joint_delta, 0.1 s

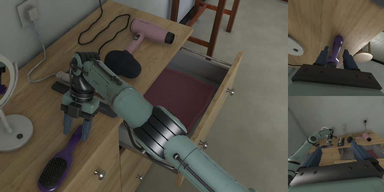R joints -10 -34 -7 146 85 46 60, 228 -62 324, 55 83 -7, 83 -55 -9, 94. L joints 30 50 19 37 -51 90 129, 411 527 32, -26 28 -92, -57 -82 -8, 47. Torso joints 274. Camera -156 499 779, 65 -20 -73, -27 -96 3

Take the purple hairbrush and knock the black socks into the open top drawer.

L506505498516502481509500
